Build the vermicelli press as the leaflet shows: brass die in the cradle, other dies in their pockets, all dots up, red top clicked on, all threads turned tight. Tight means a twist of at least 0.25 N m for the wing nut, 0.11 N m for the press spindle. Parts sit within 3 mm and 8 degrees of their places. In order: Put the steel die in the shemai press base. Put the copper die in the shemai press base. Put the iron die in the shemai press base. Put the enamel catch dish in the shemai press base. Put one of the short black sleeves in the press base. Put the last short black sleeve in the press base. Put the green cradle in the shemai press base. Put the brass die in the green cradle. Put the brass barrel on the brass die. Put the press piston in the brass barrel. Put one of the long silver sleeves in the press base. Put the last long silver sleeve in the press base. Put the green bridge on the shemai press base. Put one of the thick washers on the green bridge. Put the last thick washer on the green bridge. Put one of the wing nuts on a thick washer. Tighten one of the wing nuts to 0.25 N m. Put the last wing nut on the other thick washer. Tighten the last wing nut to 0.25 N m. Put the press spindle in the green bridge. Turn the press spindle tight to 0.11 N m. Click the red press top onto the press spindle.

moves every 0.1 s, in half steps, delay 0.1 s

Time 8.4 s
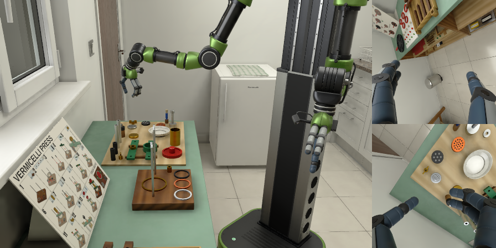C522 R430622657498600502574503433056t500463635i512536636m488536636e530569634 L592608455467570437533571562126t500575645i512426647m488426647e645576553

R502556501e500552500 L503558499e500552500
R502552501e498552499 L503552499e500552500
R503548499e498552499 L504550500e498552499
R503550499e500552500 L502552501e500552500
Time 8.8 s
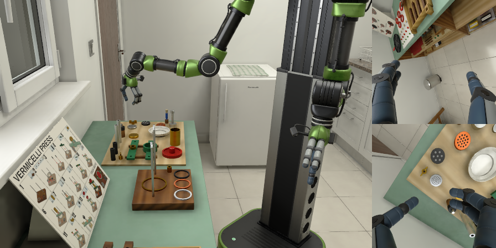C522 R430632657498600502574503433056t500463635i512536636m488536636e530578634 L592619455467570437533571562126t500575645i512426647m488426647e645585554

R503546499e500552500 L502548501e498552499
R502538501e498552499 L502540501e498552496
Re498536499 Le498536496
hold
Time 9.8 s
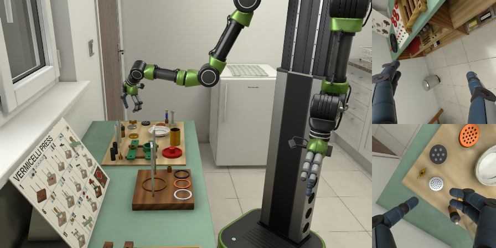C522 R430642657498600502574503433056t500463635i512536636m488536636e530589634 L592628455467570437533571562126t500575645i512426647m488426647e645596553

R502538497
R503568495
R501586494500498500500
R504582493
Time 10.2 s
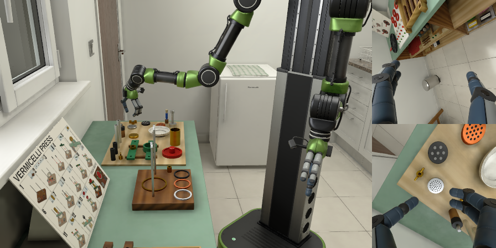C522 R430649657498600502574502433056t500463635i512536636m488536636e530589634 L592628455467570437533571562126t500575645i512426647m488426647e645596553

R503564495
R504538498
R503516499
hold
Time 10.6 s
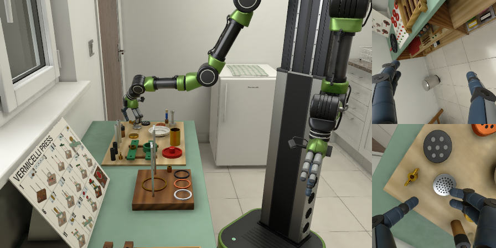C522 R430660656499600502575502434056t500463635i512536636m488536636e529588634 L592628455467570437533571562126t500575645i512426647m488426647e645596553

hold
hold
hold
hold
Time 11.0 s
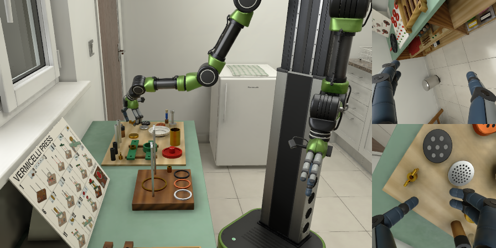C522 R430660656498600502575502434056t500463635i512536636m488536636e529588634 L592628455467570437533571562126t500575645i512426647m488426647e645596553

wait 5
R504496500502506501500
R510494499502512501500
R513494498500524500500
R517494498500534500500
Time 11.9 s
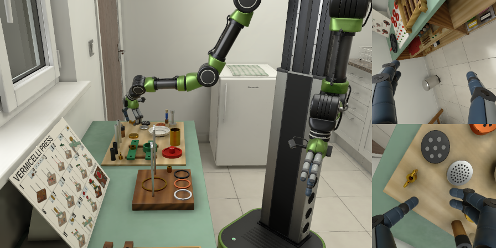C522 R431660656498600502572503431056t500463635i512536636m488536636e529588633 L592628455467570437533571562126t500575645i512426647m488426647e645596553

R518496496500540500500
R520496497500544500500
R520496497500546500500
R520496497500548500500
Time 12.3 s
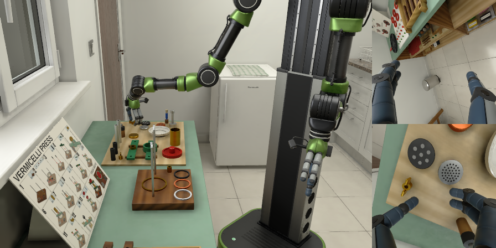C522 R434659655499600502554503416056t500463635i512536636m488536636e529588632 L592628455467570437533571562126t500575645i512426647m488426647e645596553

R520496497500548500500
R520498497500548500500
R520498497500548500500
R520498497501548498500
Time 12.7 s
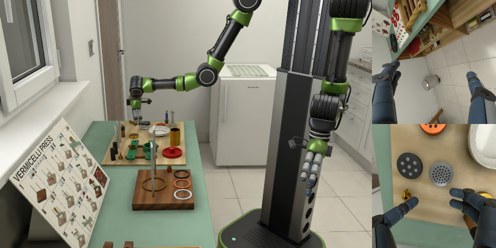C522 R437659655499600502528503404056t500463635i512536636m488536636e527588632 L592628455467570437533571562126t500575645i512426647m488426647e645596553

R520498497501546498500
R521498496500546500500
R521498496500546500500
R522498498500548500500
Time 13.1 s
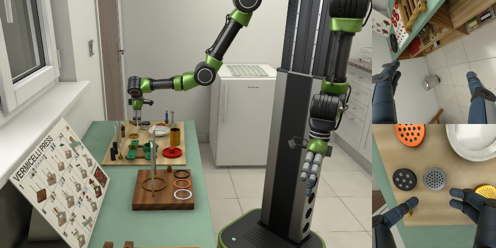C522 R440659654500600503500503400056t500463635i512536636m488536636e525586631 L592628455467570437533571562126t500575645i512426647m488426647e645596553

R520498497500548500500
R522498498501548498500
R520498497501548498500
R520498497500546500500
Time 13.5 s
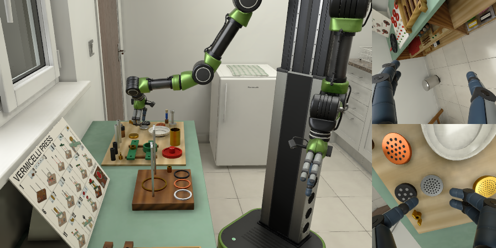C522 R443659654501600503472503404056t500463635i512536636m488536636e523585631 L592628455467570437533571562126t500575645i512426647m488426647e645596553

R520500497500544500500
R517500498500540500500
R514502499500532500500
R513502498498524499500
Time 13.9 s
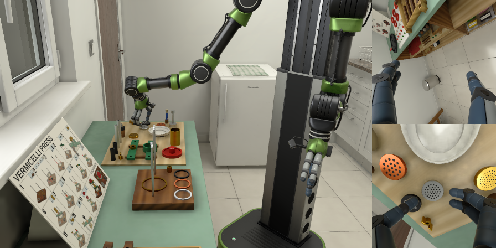C522 R446660653501600503449503414056t500463635i512536636m488536636e520584632 L592628455467570437533571562126t500575645i512426647m488426647e645596553

R510502499
hold
R504500500500502500500
R503498499
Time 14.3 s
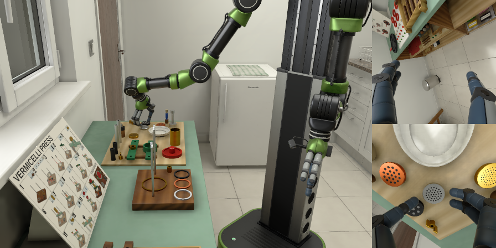C522 R447660653502600502442503418056t500463635i512536636m488536636e519583632 L592628455467570437533571562126t500575645i512426647m488426647e645596553

hold
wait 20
R503494502500504500500
R502492504500508500500
R502494504500512500500
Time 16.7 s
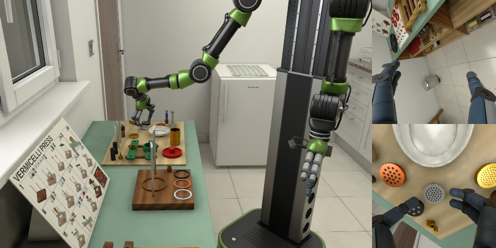C522 R447660653502600502441503419056t500463635i512536636m488536636e519583632 L592628455467570437533571562126t500575645i512426647m488426647e645596553

R502500504500512500500
hold
hold
R502500501
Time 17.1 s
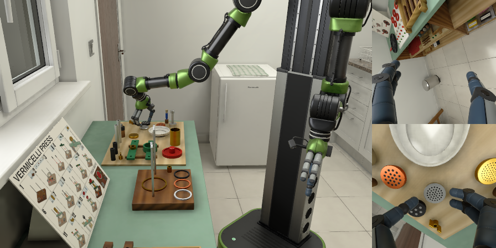C522 R447660654502600502436503423056t500463635i512536636m488536636e518583633 L592628455467570437533571562126t500575645i512426647m488426647e645596553

hold
R502498501
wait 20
R503498499499500502500
hold
hold
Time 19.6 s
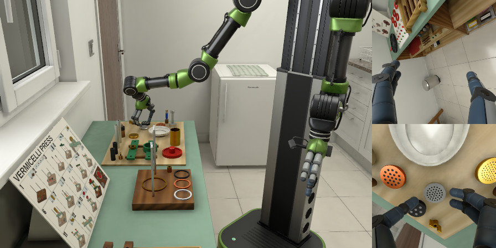C522 R447660654502600502436503423056t500463635i512536636m488536636e518583633 L592628455467570437533571562126t500575645i512426647m488426647e645596553

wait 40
R503498499502502501500
hold
hold
hold
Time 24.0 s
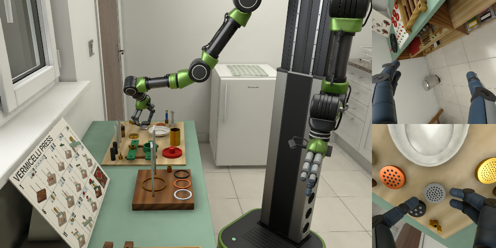C522 R447660654501600502436503423056t500463635i512536636m488536636e519583633 L592628455467570437533571562126t500575645i512426647m488426647e645596553

R502498501
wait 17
R502510501
R502522501
R500528500498500499500
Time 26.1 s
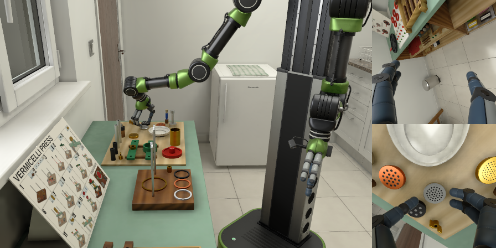C522 R447661654501600503436503424056t500463635i512536636m488536636e518583633 L592628455467570437533571562126t500575645i512426647m488426647e645596553

R500526500
R502518501
hold
hold
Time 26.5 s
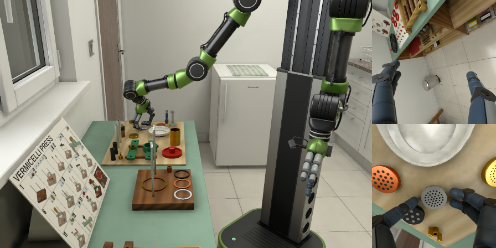C522 R447666654502600502436503423056t500463635i512536636m488536636e516581633 L592628455467570437533571562126t500575645i512426647m488426647e645596553

hold
Rt500504495i500496495m500496495
R500500500t500505495
Rt500505496i500496496m500496496
Rt500504498i500496498m500496498
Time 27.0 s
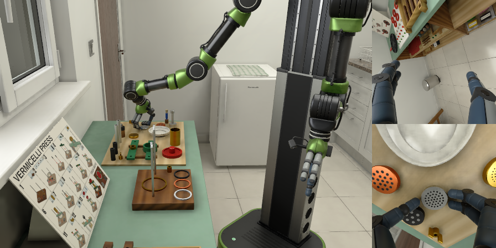C522 R447666654502600502436503424048t500467630i512532632m488532632e516581633 L592628455467570437533571562126t500575645i512426647m488426647e645596553

R503498499t500504499i500496499m500496499
Rt500505500i500495500m500495500
Rt500505500i500495500m500495500
Rt500505500i500495500m500495500
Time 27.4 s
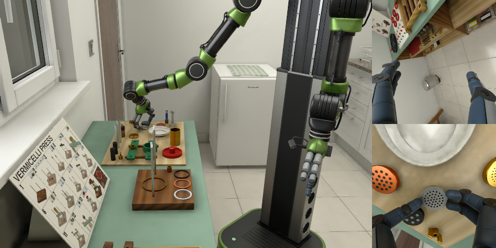C522 R447666654502600502436503423039t500472629i512528631m488528631e515581633 L592628455467570437533571562126t500575645i512426647m488426647e645596553

Rt500502499i500498499m500498499
Rt500507496i500494497m500494497
Rt500512493i500490495m500490495
Rt500514493i500489495m500489495
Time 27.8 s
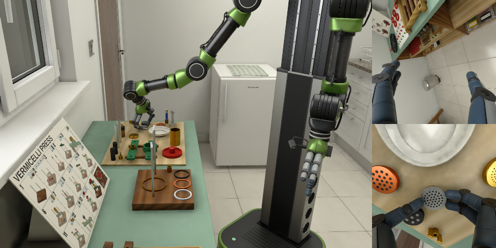C522 R447666654502600502436503423036t500474629i512527631m488527631e515581633 L592628455467570437533571562126t500575645i512426647m488426647e645596553

Ri500488495m500488495
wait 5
R502490501
R503480499
R505458496
R508440491500498500500
R515424474500488500500
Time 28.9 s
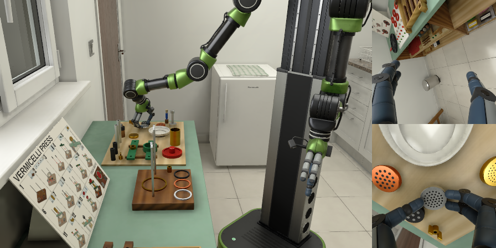C522 R447663654502600502436503423036t500474629i512527631m488527631e517582633 L592628455467570437533571562126t500575645i512426647m488426647e645596553

R523418455500476500500
R534430436500464500500
R539446423500456500500
R543464416500452500500
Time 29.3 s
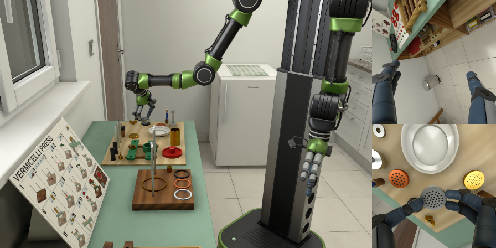C522 R450651647501600502445502417036t500474629i512527631m488527631e525587630 L592628455467570437533571562126t500575645i512426647m488426647e645596553

R543476412500452500500
R544488410500452500500
R545496408500452500500
R544500410498452499500
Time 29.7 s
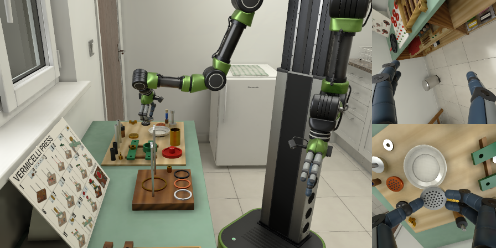C522 R456646632500600503470503405036t500474629i512527631m488527631e537591625 L592628455467570437533571562126t500575645i512426647m488426647e645596553

R544502410498452499500
R544504410498452499500
R544504410500452500500
R544504410500452500500
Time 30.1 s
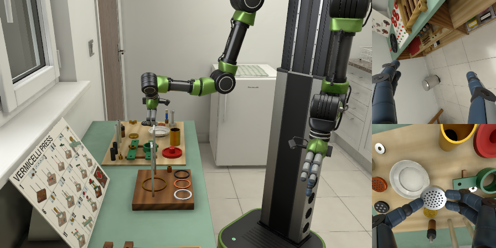C522 R463647617500600503499503400036t500474629i512527631m488527631e546594623 L592628455467570437533571562126t500575645i512426647m488426647e645596553

R544504410500452500500
R544504410498450499500
R544504410498450499500
R544504410498452499500
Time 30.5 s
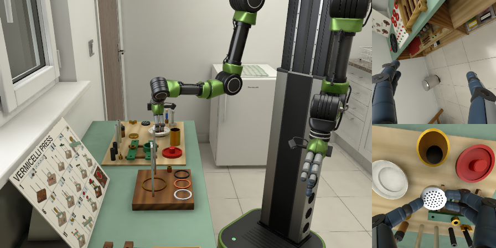C522 R471648601500600503527503404036t500474629i512527631m488527631e553595622 L592628455467570437533571562126t500575645i512426647m488426647e645596553

R544504410500452500500
R544504410500452500500
R544504410497452501500
R544504410497452501500
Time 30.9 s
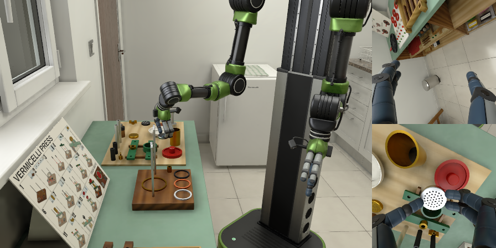C522 R478649585499600503553504416036t500474629i512527631m488527631e557596621 L592628455467570437533571562126t500575645i512426647m488426647e645596553

R544504410498452499500
R542504409498452499500
R541504411498450499500
R540504410498452499500
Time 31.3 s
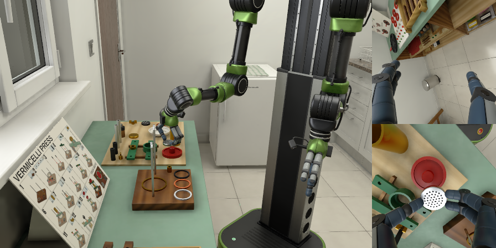C522 R485650570498600503575503434036t500474629i512527631m488527631e558596619 L592628455467570437533571562126t500575645i512426647m488426647e645596553

R540504410498452499500
R539502407498452499500
R538504409500450500500
R534504407499450502500
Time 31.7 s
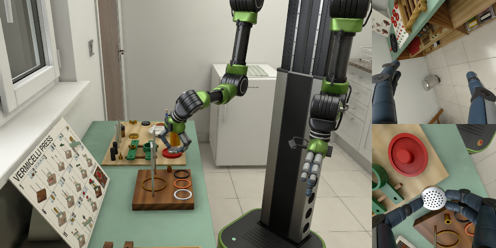C522 R491651554498600502591503458036t500474629i512527631m488527631e558595616 L592628455467570437533571562126t500575645i512426647m488426647e645596553

R533504406497452501500
R531502405498452499500
R526502405498452499500
R524502405498452499500
